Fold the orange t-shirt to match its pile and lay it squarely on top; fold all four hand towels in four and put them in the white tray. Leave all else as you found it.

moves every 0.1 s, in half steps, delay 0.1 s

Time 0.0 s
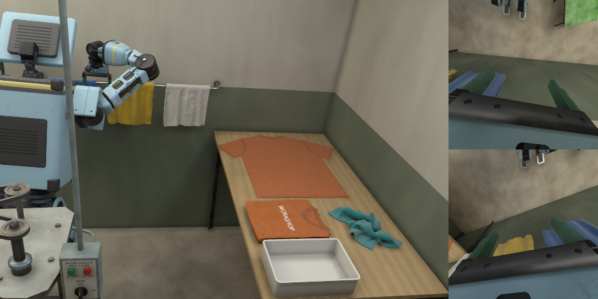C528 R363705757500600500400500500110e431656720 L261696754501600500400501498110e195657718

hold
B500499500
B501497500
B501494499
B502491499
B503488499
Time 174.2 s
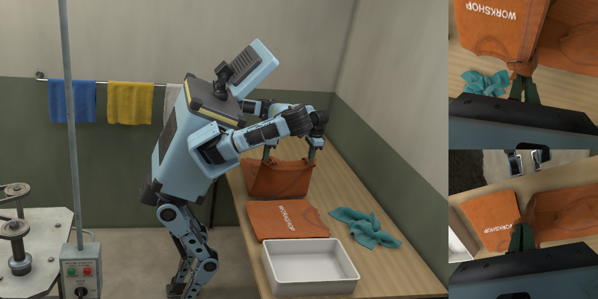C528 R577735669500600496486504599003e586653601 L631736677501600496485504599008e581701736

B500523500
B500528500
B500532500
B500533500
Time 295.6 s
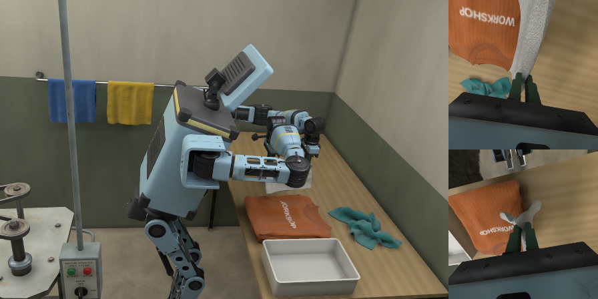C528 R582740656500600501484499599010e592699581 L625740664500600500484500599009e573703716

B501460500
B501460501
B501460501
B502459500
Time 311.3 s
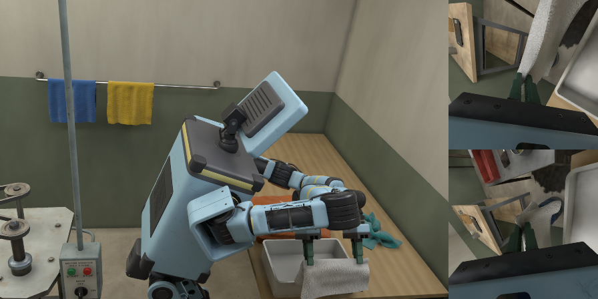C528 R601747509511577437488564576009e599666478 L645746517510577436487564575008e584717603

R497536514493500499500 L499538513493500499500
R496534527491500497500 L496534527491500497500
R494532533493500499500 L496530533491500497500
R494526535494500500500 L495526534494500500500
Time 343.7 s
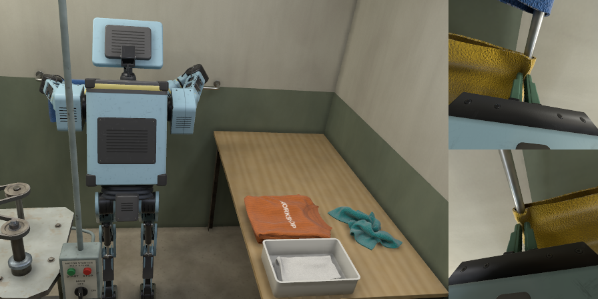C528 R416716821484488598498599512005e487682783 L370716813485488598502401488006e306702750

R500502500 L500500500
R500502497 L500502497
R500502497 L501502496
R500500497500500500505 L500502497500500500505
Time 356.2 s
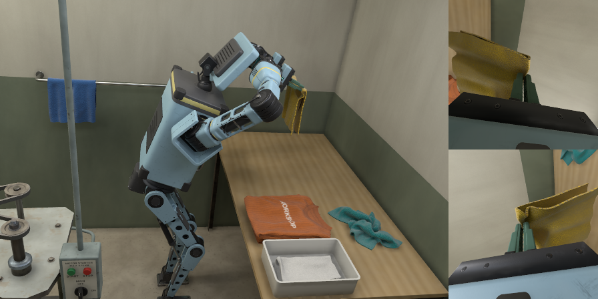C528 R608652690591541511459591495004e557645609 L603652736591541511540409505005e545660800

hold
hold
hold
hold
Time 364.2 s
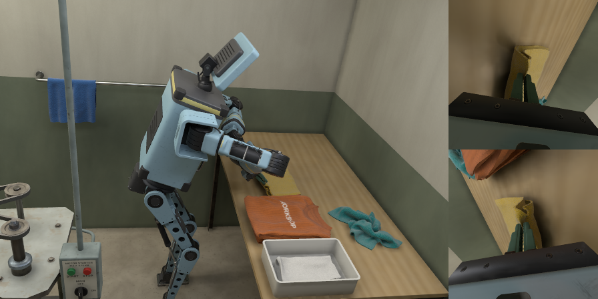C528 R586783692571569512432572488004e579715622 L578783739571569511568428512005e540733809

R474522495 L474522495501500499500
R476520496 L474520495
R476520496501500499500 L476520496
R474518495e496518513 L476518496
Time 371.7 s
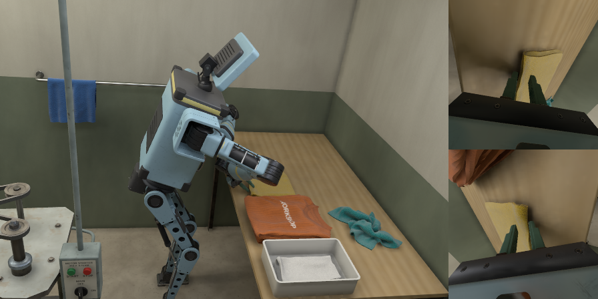C528 R569791688570571512430571487024e576726625 L561791736570571512570429512024e536743805

R482488496496500516500 L480488498497500517500
R486482497496500518503e506476491 L486482497498500520500
R490476499495500523500 L490476499496500521500
R499468499495500526505 L497468500496500524504
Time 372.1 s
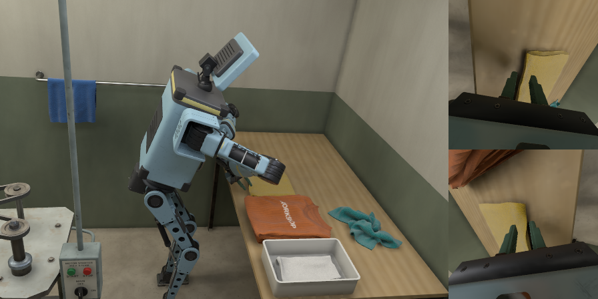C528 R566787688559580510421560486027e577722623 L558787736559580510579440514027e537740806

R504460499495500526500 L501460501496500527500
R508456500495500526503 L507454501496500527503
R510460501493500527500 L511460503496500527500
R511470503498506526500 L517468503495494526500e513466510
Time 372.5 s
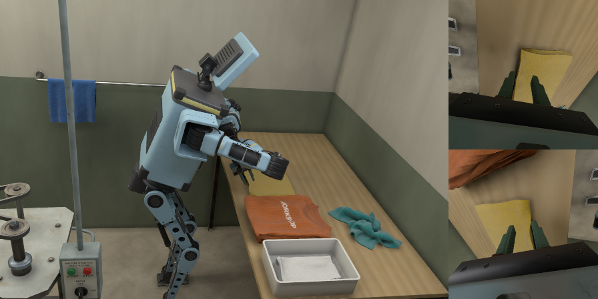C528 R567779688542591507411542484034e578712617 L559779736542591507589458515034e539734809

R511478505503518520500 L526478502490482519500e509478506
R511486505506528517504 L538486504489472514504
R510490507506530517500 L551492505489470512500
R512490511506530514500 L564488506489470512500
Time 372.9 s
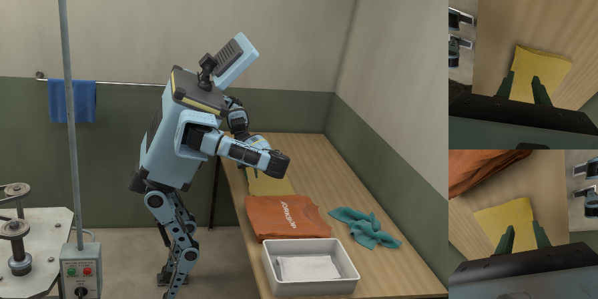C528 R569775689529596504404529502038e578711615 L567775737530595505589470534038e541731809

R510492513506532514500e501498504 L571490504489470512500
R510492515506532514503 L578492503489468512504
R510492518507530515500 L582492501489468512500
R509494517507530515500 L581492500489470512500
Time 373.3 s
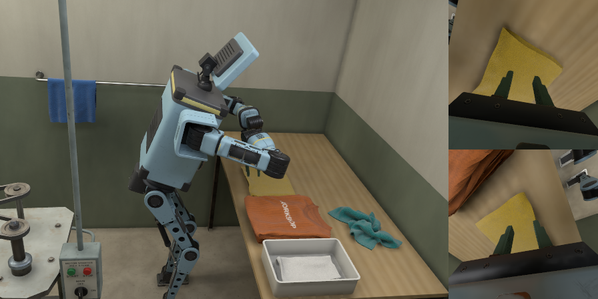C528 R571773693519598503405518526041e578711616 L583773738519598503581482556042e544729806

R509496517506530514500 L578494500487470510500
R506496520506530514504 L571496499487468510504
R505498521507532515500 L562496496490468510500
R506498520507532513500 L554496493492470509500
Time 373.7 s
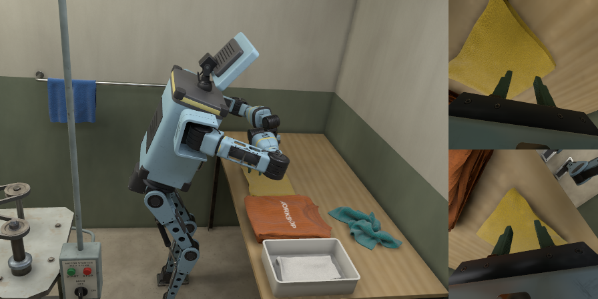C528 R573772697509599505413506548045e578714618 L598772737510599498566495575046e548729800

R505500518504530510500 L541498492492470509500
R502502518502530507503 L532502492494468506503e515494476
R502502518500532506500 L528504488499468504500
R503504517500532503500 L527504487500470503500
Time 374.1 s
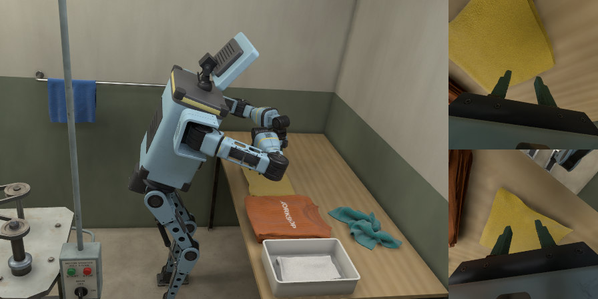C528 R574772701504600505426500567048e578716621 L606772735506600496547501588049e552728794

R503508517499530501500 L527506484500470503500
R503510520497530503503 L525508483500468503503
R502510521499532504500e502506527 L524512481501468501500
R502512521497532503500e502506524 L522514480503468503500
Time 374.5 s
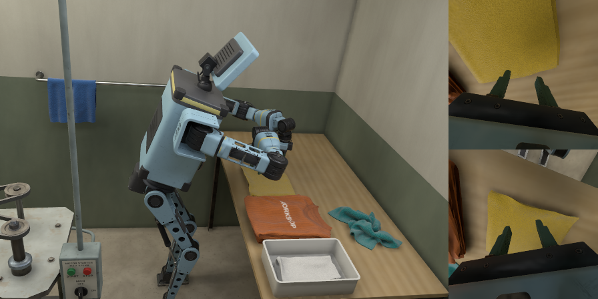C528 R574774705503600503444499583051e579718626 L611774732504600497525501597052e555728786

R502514521499532501500e500510525 L521514476501470504500
R499518521499530501503 L518514473500470503503
R498518523499530504500 L515516473500470503500
R498518523499528504500 L514518474500470503500
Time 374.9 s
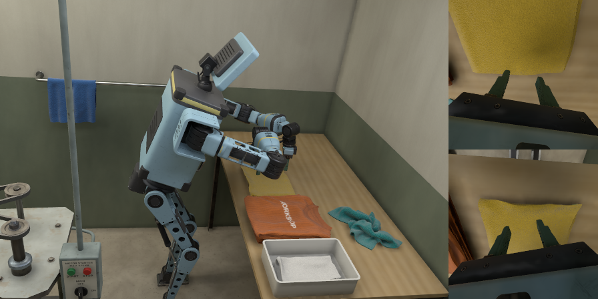C528 R574778709501600501465500594054e578721632 L615778726502600499502501600055e557729777

R498516520499526501500 L509516476501474501500
R497514517499520501500 L507514479500480500500
R499512513499516501500 L505512483499484501500
R499508510500512500500 L503508489499488501500
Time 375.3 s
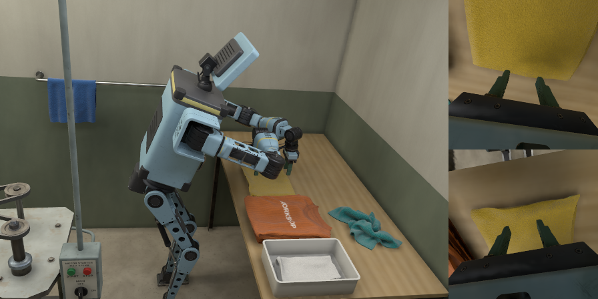C528 R574781713500600499481501598054e578724637 L617781722500600499485501599055e558729771

hold
R500500500
L500500500
hold
R500504500 L500506500
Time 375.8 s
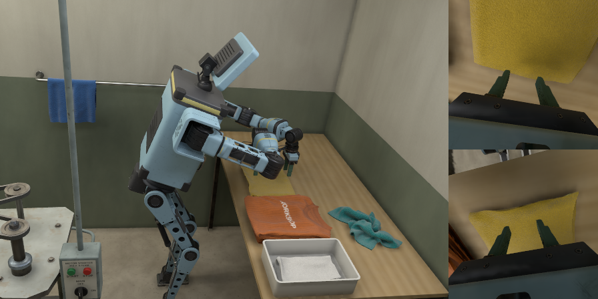C528 R574781714500600500483500599054e577724637 L617781721500600499483501599055e558730770

R500514497 L499514501
R501524496 L496522501
R500530494 L496530501
R500534494 L496534501
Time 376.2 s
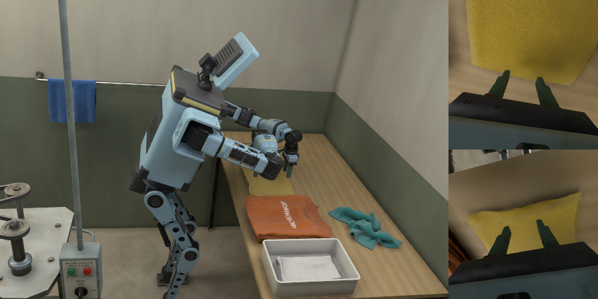C528 R574785713500600500483500599054e577727636 L616785721500600499483501599055e557732770

R501534493 L496536501
R500532494 L496534501
R501528496 L497528500
R500520497 L497520500
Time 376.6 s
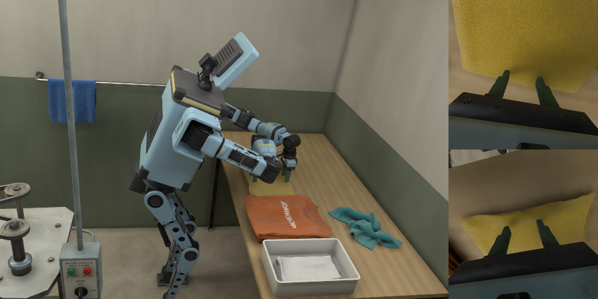C528 R574792712500600499483501599054e575730635 L615792722500600499483501599055e555735769

hold
hold
hold
hold
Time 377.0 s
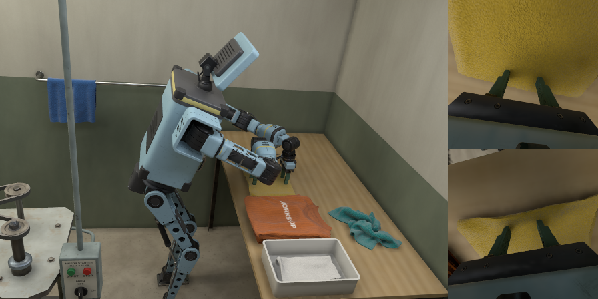C528 R574794711500600499483501599054e575731635 L615794722500600499483501599055e555735769

hold
R500502500 L500502500
R500506500 L500506500
R500508500 L500508500
R501508501 L500508500
hold
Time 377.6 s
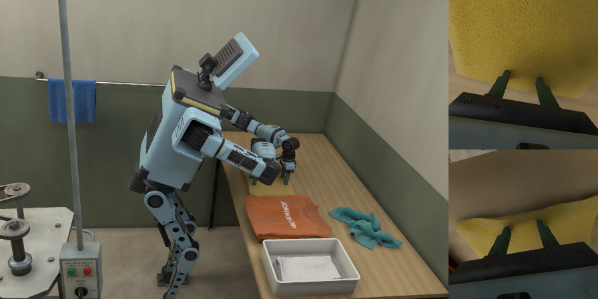C528 R574795711500600500483500599054e575731635 L615795722500600499483501599055e555736769

L500504500
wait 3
R500504500 L500504503501500501500
R500506503501500501500 L500506503
L500506503
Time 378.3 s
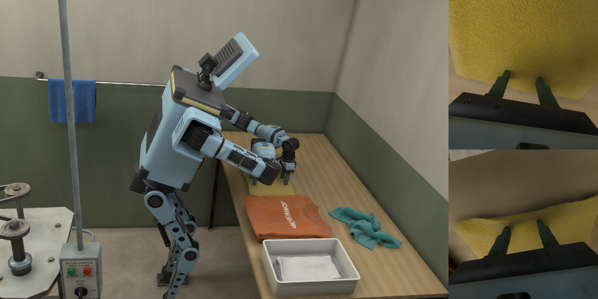C528 R574795711500600500483500599054e575731635 L615795722500600500483500599055e555736768

hold
R500506500 L500506503
hold
L500508503
R500506500500500500495 L500508503501500499495
hold
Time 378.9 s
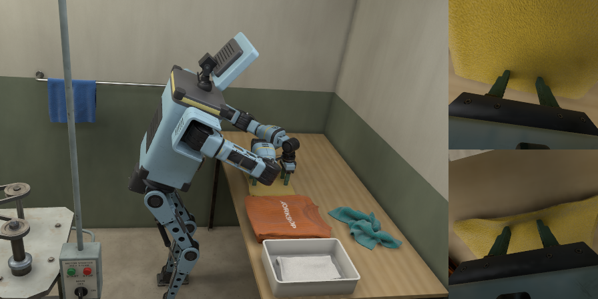C528 R574796712500600500483500598049e574732635 L615796722500600500483500599053e555736768

R500508500500500500497
L500506503501500501497
R500506500
L500508503
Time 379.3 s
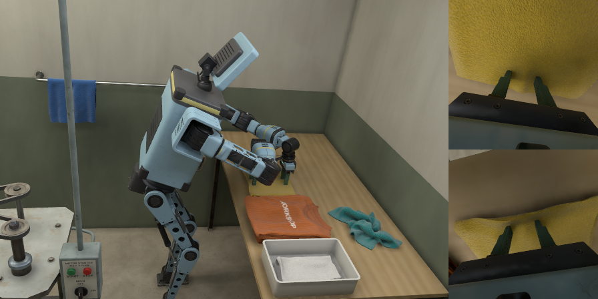C528 R574796712500600500483500598047e574732635 L615796722500600501483499599048e555736768

R500506500500500500495 L500508503499500501495
hold
R500508500499500501492 L500508503500500500492
hold
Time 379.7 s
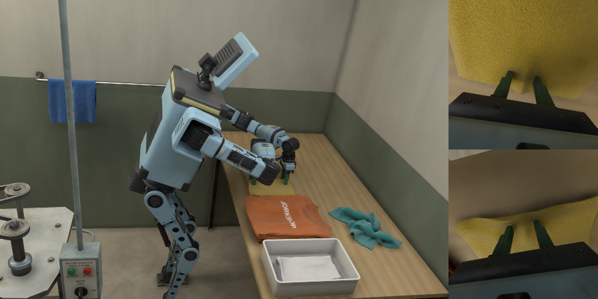C528 R574796712500600500483500598036e574732635 L615796722500600500484500599036e555736768

hold
hold
R500506500500500500492 L500508503501498501492
hold
L500508503500500500500
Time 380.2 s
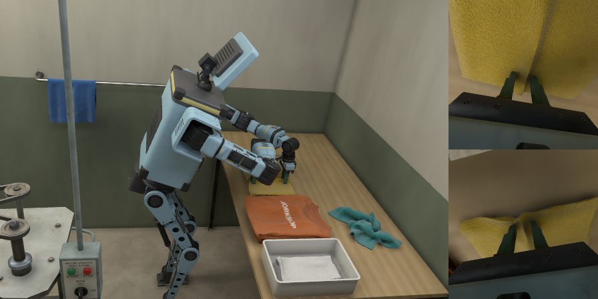C528 R574796712500600500483500598029e574732636 L615796722500600500483500599029e555736768

hold
R500508500501500501492 L500508503500500500492
hold
R500506497500500500492 L499508501501500501492
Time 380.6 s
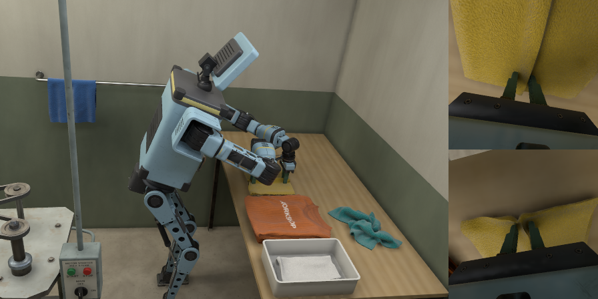C528 R574796712500600500483500598022e574732635 L615795722500600500483500599022e555736769

hold
R499508499499500501493 L500510503500500500492
hold
R499508499499500501495 L500508503501500501493
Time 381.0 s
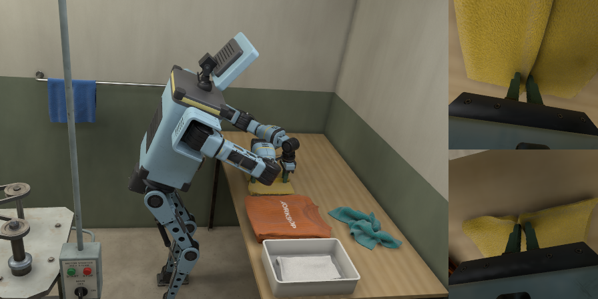C528 R574796712500600500483500598011e574732635 L615795722501600500484500599014e555736769

R499508499500500500495 L500508503501500501493
L500510503501500501494
L500510503500498500494
L500508503500498500494
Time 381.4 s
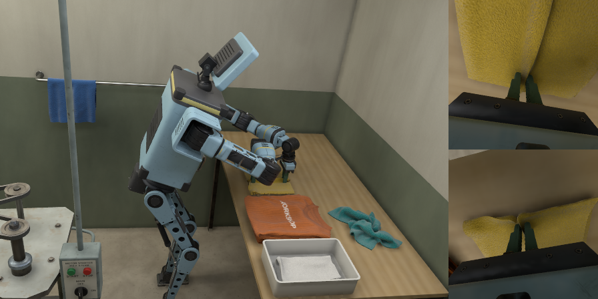C528 R574796712501600500483500598008e574732635 L615795722500600500484500599012e555736768

hold
hold
hold
R499496499 L500498503
R499484499 L500486503
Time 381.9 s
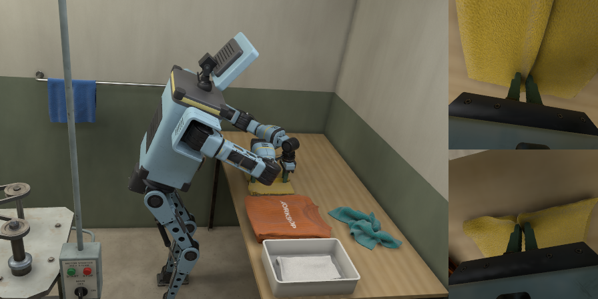C528 R574795712501600500483500598007e575731635 L615795722500600500483500599012e555736769

R500470500 L501470501
R501458501 L500458500
R500448500 L500448500
R499440501499500501490 L500442497
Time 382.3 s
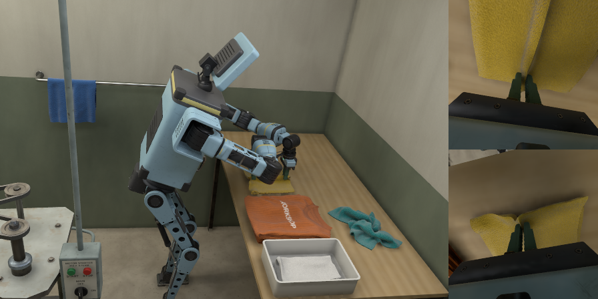C528 R574788712500600500483500598005e576728635 L615788722500600500483500599010e556733770

R500436500 L501436499
R500436500e513464504 L500436500
R499436501e513462504 L500434500
R499434501 L499434499
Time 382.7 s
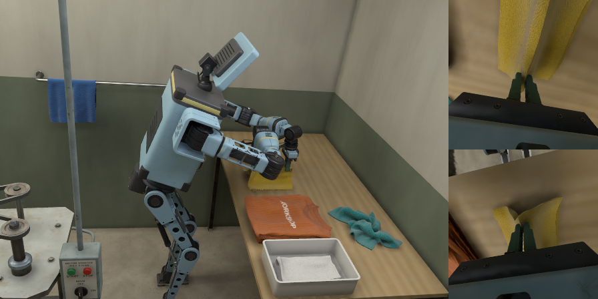C528 R574774712500600500483500598005e579720636 L615774721500600500483500599010e558728772

R499434501 L501434499
R499436501 L501436499e511464500
R500436500 L501436499e513458504
R500436500e509448506 L500436500e513448510
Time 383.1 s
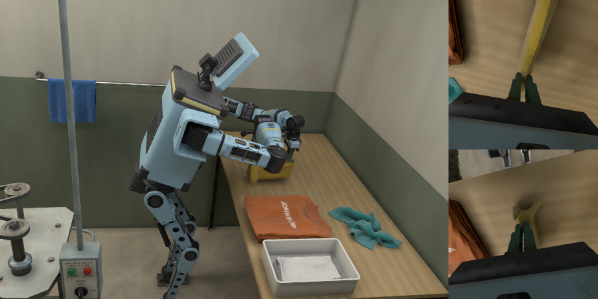C528 R574759713500600500483500598005e580713637 L616759721500600500483500599010e561720772

R499436501e509436506 L500438500e512438511
R499436501499500499500e506444506 L503436500e510432510
R499446501e503462506 L501448501e509444506
R500454500e503460503 L501454501e504460501
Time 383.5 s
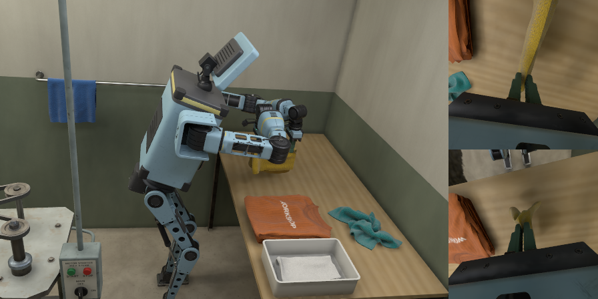C528 R573745713500600500483500598005e582702638 L616745721500600500483500599010e563707774

R500462500e501458499 L503462500e504468499
R499474499e501464499 L501472499e501474499
R499486499 L500486500
hold
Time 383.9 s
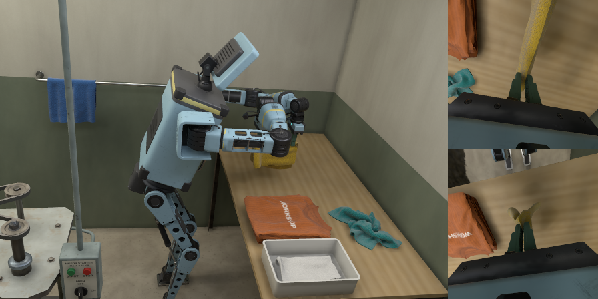C528 R573738713500600500483500599005e582694637 L616738721500600500483500599010e564701774

hold
hold
hold
hold
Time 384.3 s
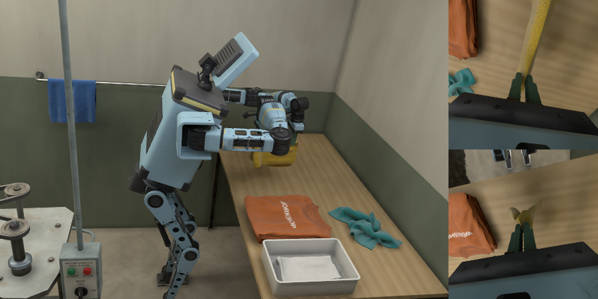C528 R574738713500600500483500599005e582695637 L616738721500600500483500599010e564702774

hold
hold
hold
hold
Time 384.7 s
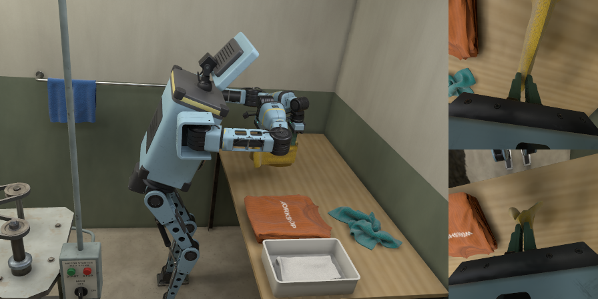C528 R574738713500600500483500599005e582695637 L616738721500600500483500599010e564702774

hold
hold
hold
L501500499
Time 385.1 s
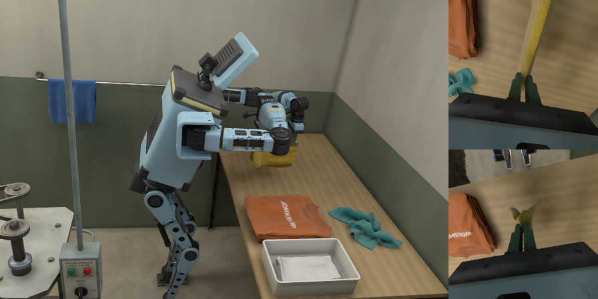C528 R574738713500600500483500599005e582695637 L616738721500600500483500599010e564702774

hold
hold
hold
R499500501
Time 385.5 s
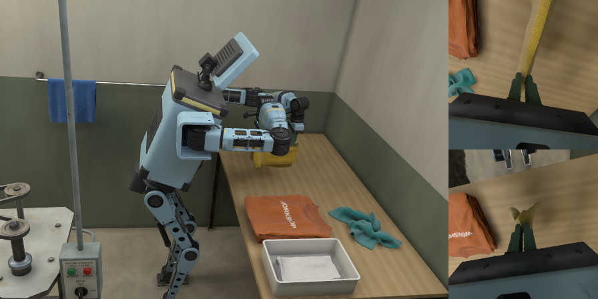C528 R574738713500600500483500599005e582695637 L616738721500600500483500599010e564702774

hold
hold
hold
hold
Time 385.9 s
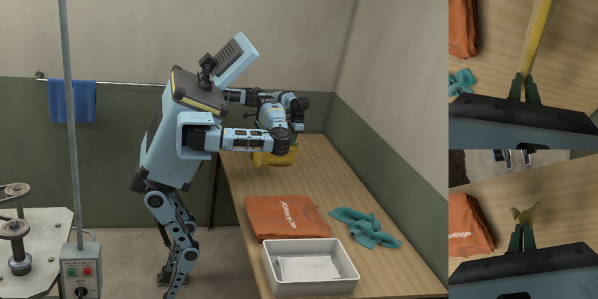C528 R573738713500600500483500599005e582695638 L616738721500600500483500599010e564702774

B500499500
B500497500
B500494500
B500492501
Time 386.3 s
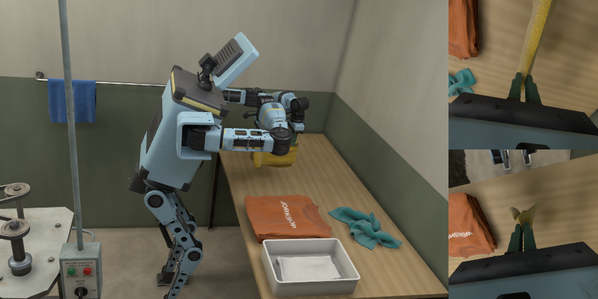C528 R574738712500600500483500599005e582695636 L616738720500600500483500599010e564702772

B501489501
B501487501
B501484500
B500482500
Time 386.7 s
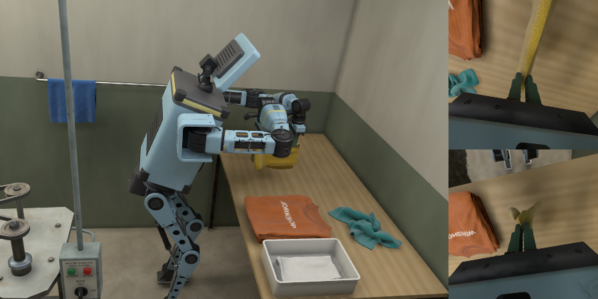C528 R575738707500600500483500598005e583695631 L617738715500600500483500599010e565702767

B500480501
B501478501
B501476501
B501474501
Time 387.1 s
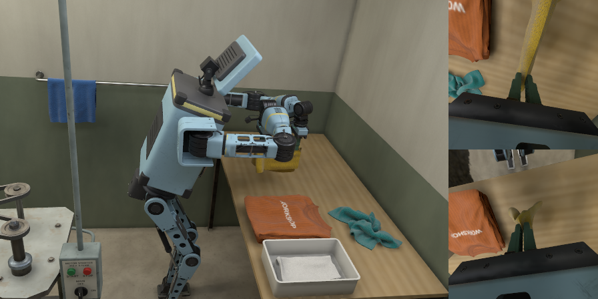C528 R576738698500600500482500598005e585695622 L619738706500600500483500598010e566702758

B501472501
B502470501
B502469502
B501467502
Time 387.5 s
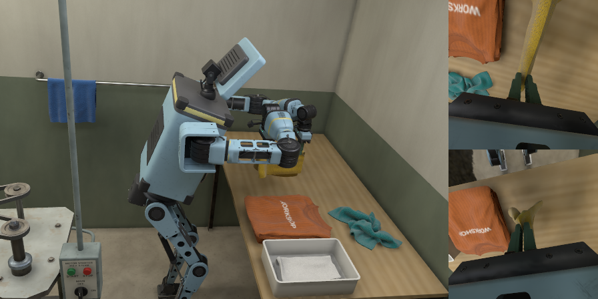C528 R579738685500600500482500598005e588695610 L621738694500600500482500598010e568702746

B501466501
B502464501
B502463502
B501462502
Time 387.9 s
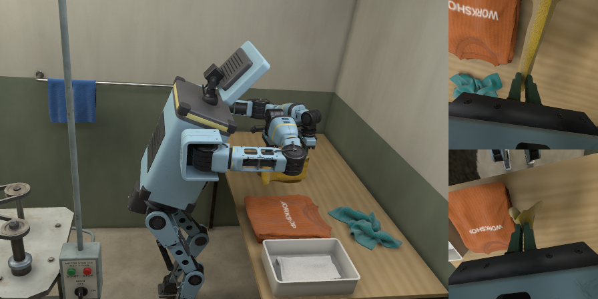C528 R581738671500600500481500598005e591695595 L624738679500600500482500598010e571702731

B501462501
L499500501500500500500 B502461501
L500500500 B502460502
B502460502
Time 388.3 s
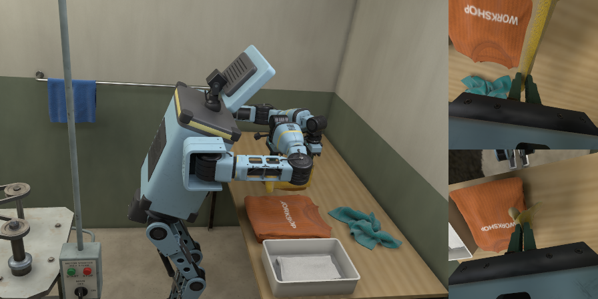C528 R584738655500600500481500598005e594695579 L627738663500600500481500598010e574702715

B502460502
B502460502
B501460502
B501460501
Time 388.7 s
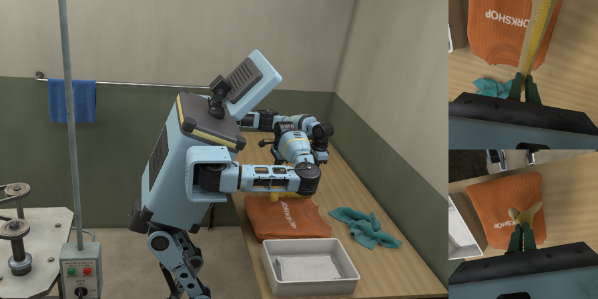C528 R588738638500600500480500598005e598695563 L630738647500600500481500598010e577702698

B502460501
B502460502
B502461502
B501463502
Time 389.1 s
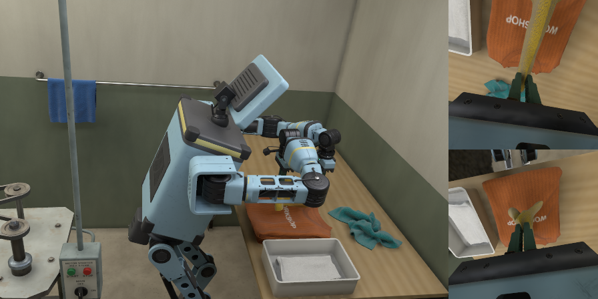C528 R591738621500600500480500598005e602695546 L634738630500600500480500598010e580702682

B501464501
B502465501
B502466501
B501467502
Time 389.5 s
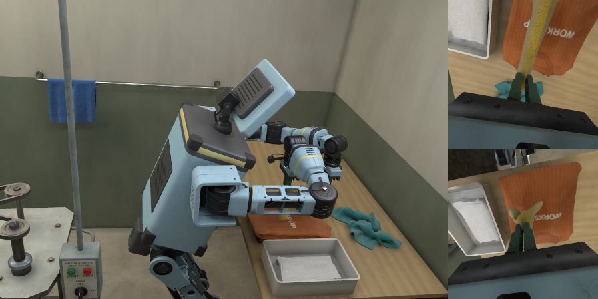C528 R594738607500600500480500598005e605695532 L637738616500600500480500598010e583702667

B501468502
B501470501
B501472501
L501500501 B501474501
